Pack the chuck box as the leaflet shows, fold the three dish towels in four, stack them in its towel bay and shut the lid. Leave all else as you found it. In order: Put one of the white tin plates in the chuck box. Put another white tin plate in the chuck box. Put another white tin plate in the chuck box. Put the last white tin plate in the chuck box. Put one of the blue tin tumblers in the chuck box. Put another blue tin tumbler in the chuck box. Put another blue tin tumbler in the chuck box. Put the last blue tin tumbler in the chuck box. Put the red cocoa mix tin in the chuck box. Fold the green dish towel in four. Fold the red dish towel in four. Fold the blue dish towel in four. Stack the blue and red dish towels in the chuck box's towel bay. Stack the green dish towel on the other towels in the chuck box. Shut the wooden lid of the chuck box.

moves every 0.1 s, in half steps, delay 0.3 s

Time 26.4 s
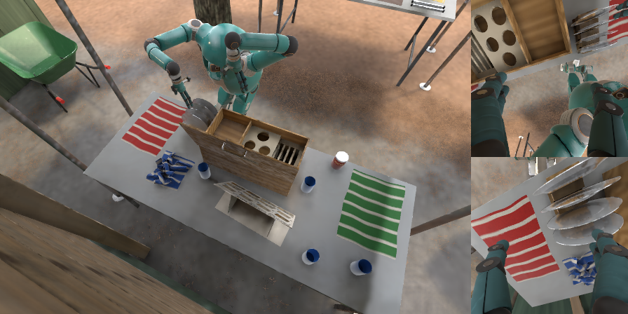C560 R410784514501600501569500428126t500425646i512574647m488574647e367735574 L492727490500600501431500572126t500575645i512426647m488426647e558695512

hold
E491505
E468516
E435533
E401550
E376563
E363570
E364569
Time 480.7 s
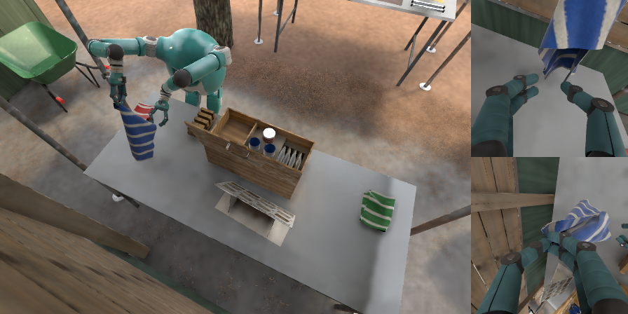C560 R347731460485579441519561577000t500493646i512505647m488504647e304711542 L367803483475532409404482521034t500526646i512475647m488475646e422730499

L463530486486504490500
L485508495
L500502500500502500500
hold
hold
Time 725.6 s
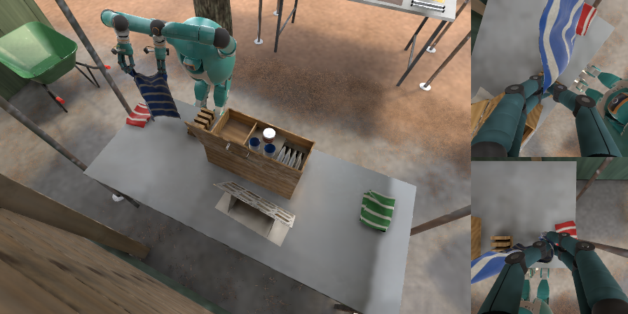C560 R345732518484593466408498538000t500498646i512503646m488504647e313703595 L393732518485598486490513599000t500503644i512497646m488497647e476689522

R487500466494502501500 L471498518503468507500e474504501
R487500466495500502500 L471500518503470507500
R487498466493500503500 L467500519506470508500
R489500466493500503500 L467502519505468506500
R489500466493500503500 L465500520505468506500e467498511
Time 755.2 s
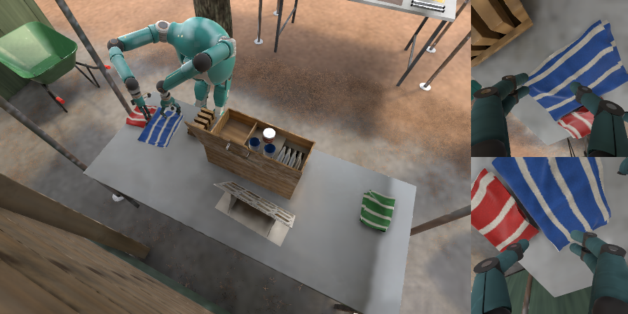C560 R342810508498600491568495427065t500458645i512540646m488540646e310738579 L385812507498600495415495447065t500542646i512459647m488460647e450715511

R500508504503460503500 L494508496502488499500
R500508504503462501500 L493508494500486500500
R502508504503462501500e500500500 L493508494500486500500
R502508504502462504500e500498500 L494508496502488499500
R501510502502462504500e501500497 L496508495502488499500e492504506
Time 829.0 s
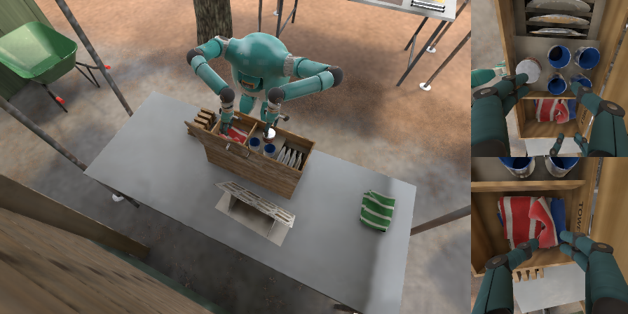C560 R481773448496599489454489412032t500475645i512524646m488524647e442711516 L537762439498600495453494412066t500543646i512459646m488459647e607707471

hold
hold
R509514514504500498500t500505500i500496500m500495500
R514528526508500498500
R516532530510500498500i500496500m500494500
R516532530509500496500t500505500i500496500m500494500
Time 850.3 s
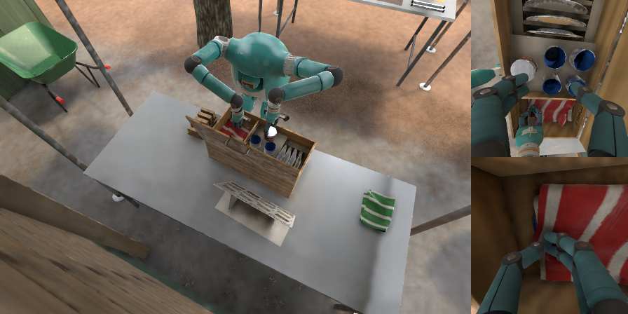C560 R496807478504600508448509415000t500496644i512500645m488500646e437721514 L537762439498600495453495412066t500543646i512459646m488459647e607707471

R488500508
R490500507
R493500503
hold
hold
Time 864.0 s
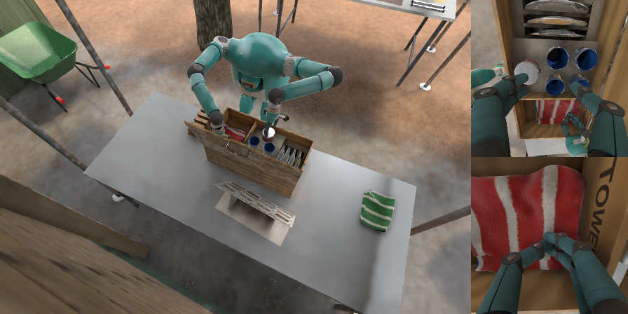C560 R469803444500600500454500411000t500496644i512499645m488499646e439730511 L537762439498600495453495412066t500543646i512459646m488459647e607707471

R540500539t500500501i500503500m500504500
R537502538t500498501i500504501m500504501
R536506534t500499500i500502500m500502500
R526512523e504494500
R515518513e504496500
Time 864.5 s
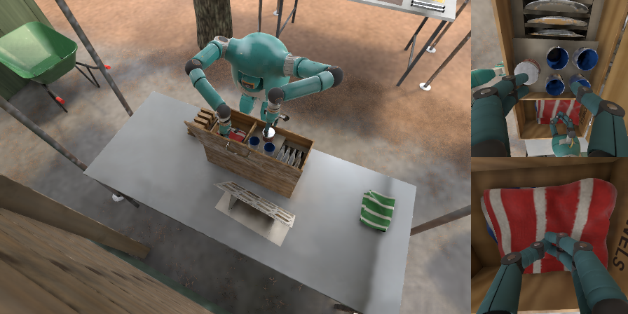C560 R479801453500600500453500412000t500495644i512501646m488501646e437725513 L537762439498600495453495412066t500543646i512459646m488459647e607707471

R507520506t500500499e500504500
R504518503
R501516502
R500514500
R500508500
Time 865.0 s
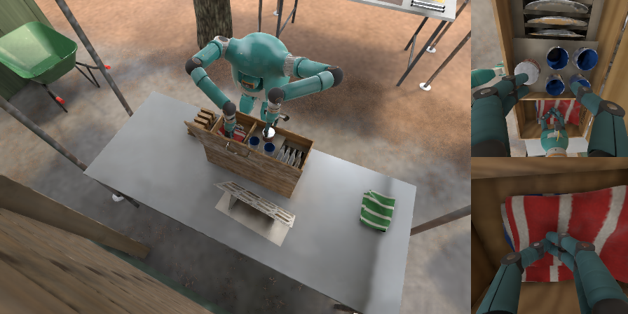C560 R485805459500600500453500412000t500495644i512503646m488503646e438724513 L537762439498600495453495412066t500543646i512459646m488459647e607707471

Rt500502499i500496499m500495499
Rt500508497i500491497m500491497
Rt500513494i500488495m500487495
Ri500489495
R503500505t500513494i500489495
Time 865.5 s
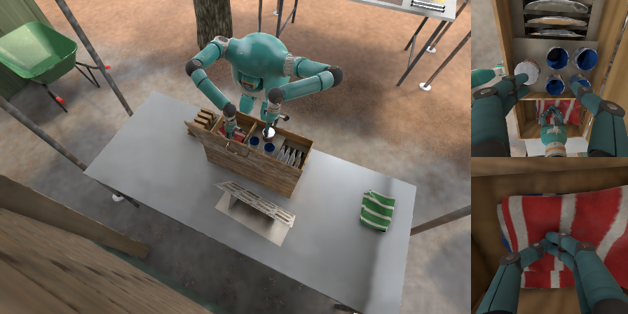C560 R485807459500600500453500412000t500495643i512502645m488502646e438725512 L537762439498600495453495412066t500543646i512459646m488459647e607707471

R507500510
R509502514
R509502515
R510500517
R511500515
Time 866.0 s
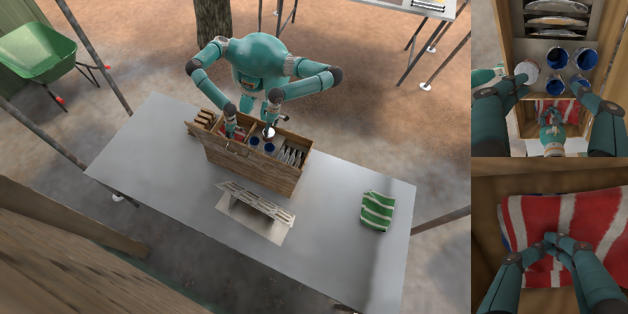C560 R485807460500600500453500412000t500497644i512500646m488500646e438725513 L537762439498600495453495412066t500543646i512459646m488459647e607707471

R511502515
R511502515
R509500515
R509500515
R509502515
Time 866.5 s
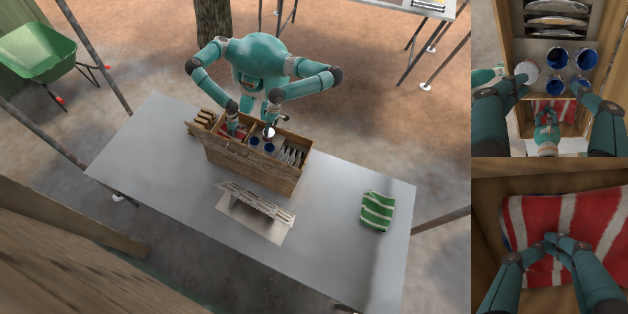C560 R488808464500600500453500412000t500497644i512500646m488500646e437724513 L537762439498600495453495412066t500543646i512459646m488459647e607707471

R511502515
R507500510
hold
hold
R500502500
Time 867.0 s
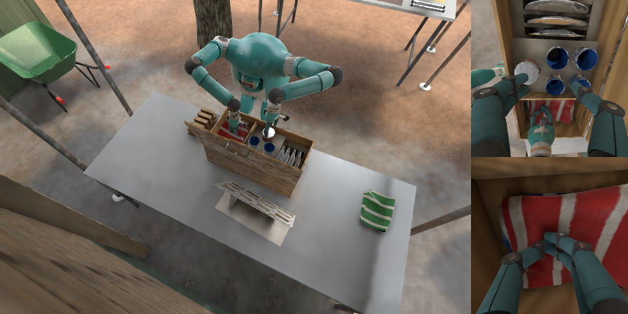C560 R491807468500600500453500412000t500497644i512500646m488500646e437723514 L537762439498600495453495412066t500543646i512459646m488459647e607707471

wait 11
R500488500t500510494i500492495m500491495e500488504
R499474498t500497499i500505499m500505499e501482506
R498466496t500480502i500523501m500523501e501482506
R498462496t500470502i500529501m500528501e500478509
R495454494i500524501
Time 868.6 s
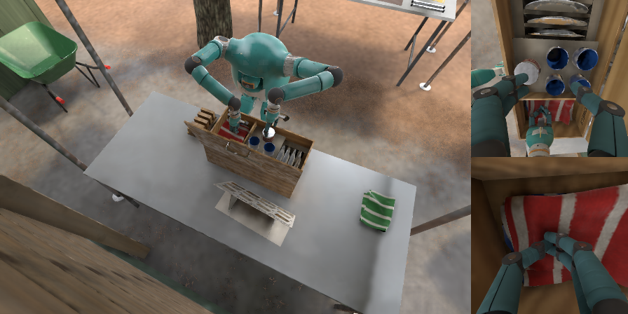C560 R491806469500600500453500412000t500496644i512500646m488500646e437722514 L537762439498600495453495412066t500543646i512459646m488459647e607707471

R491440491i500517500m500518500
R489430490i500509500
R486424489
R483426488498500501500m500502500
R482426491496500502500e498468519
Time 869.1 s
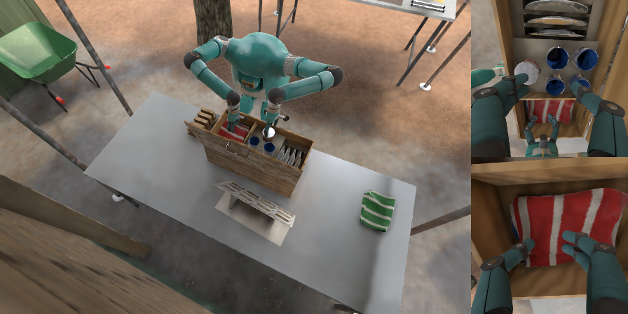C560 R490793467500600500453500412045t500467646i512529646m488529647e437716516 L537762439498600495453495412066t500543646i512459646m488459647e607707471

R477426493495500503500e498462523
R474432497493500503500
R484458499
R496488500
hold
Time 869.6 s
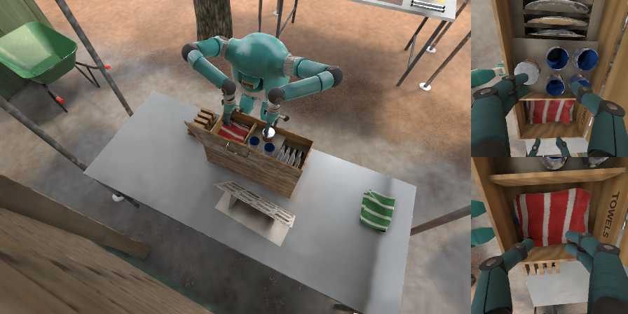C560 R484773464499600497453497412049t500466645i512533646m488533647e436708521 L537762439498600495453495412066t500543646i512459646m488459647e607707471

R500500500
hold
B500501500
B500503500
B500505500
B500508500
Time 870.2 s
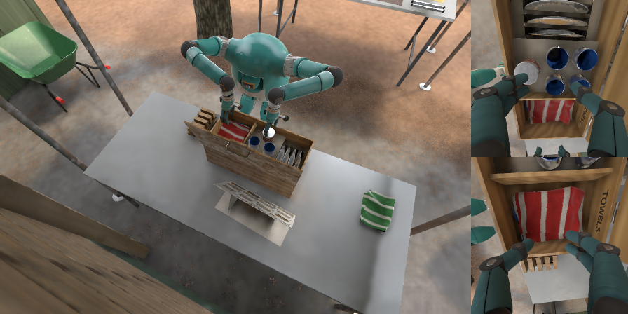C560 R483769464498600496453495412049t500466645i512533646m488533647e435705523 L537762439498600495453495412066t500543646i512459646m488459647e607707471

B500510500
B500512500
B500514500
B500517500
B500519501
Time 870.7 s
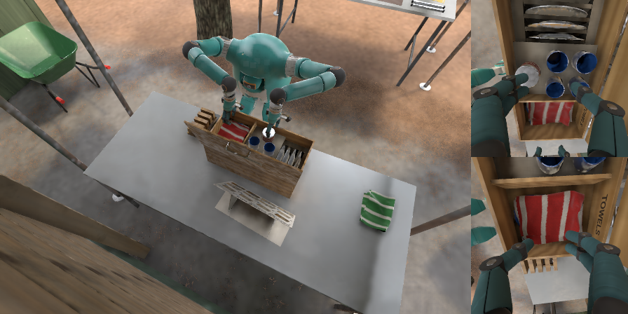C560 R486769463498600496453495412049t500466645i512533646m488533647e438705522 L540762438498600495453495412066t500543646i512459646m488459647e610707470

B500521501
B500522500
B500524500
B500526500
B500528500
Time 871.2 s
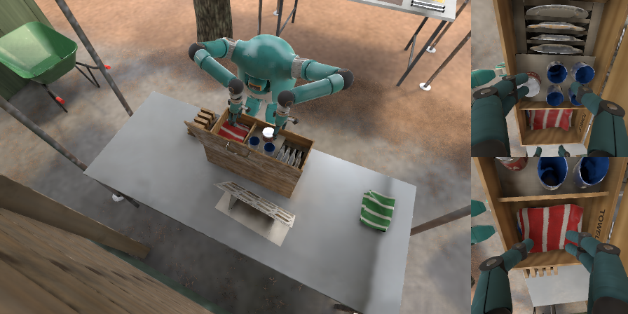C560 R494769459498600496453495412049t500466645i512533646m488533647e446705518 L549762434498600495453495412066t500543646i512459646m488459647e618707466

B500530501
B499531501
B499532500
B500534500
B500535501
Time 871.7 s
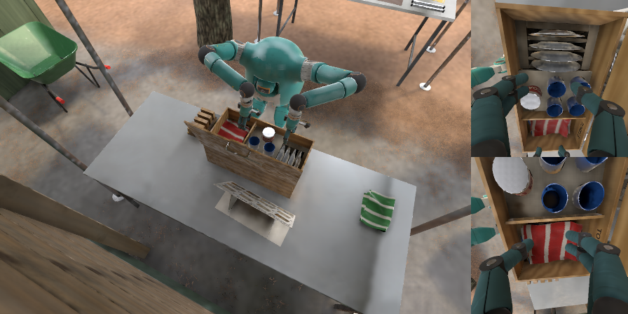C560 R508769453498600496453495412049t500466645i512533646m488533647e460705512 L562762427498600495453495412066t500543646i512459646m488459647e632707460

B500536501
B500537500
B500538500
B500539501
B500539501
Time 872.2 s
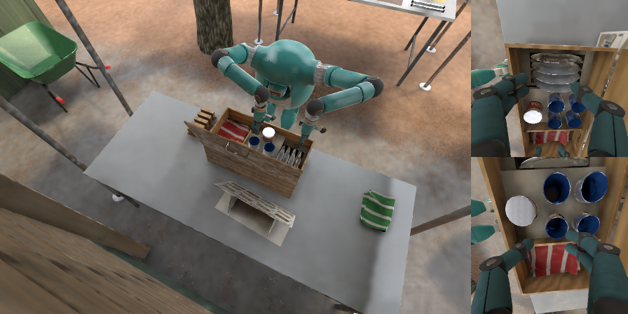C560 R525769445498600496454495411049t500466645i512533646m488533647e477705504 L579762420498600495454495412066t500543646i512459646m488459647e649707452

B500540500
B500540500
B500540501
B500541501
B500541500
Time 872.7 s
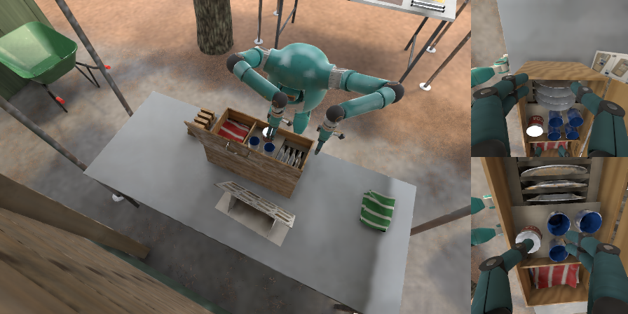C560 R544769436498600496454495411049t500466645i512533646m488533647e496705495 L599762411498600495454495412066t500543646i512459646m488459647e668707444

B500540500
B499540501
B499540501
B500539500
B500538500
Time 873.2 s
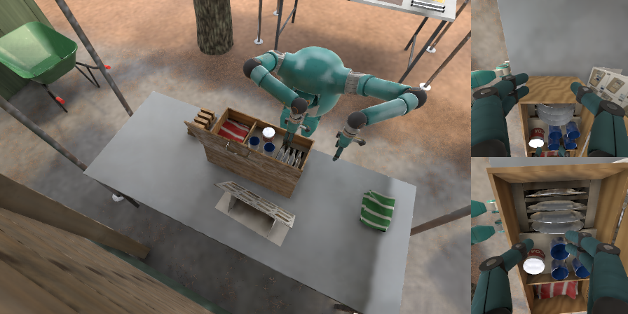C560 R564769427498600496454495411049t500466645i512533646m488533647e516705486 L619762402498600495454495411066t500543646i512459646m488459647e688707435

B500538501
B500537501
B500536500
B500535500
B500534501
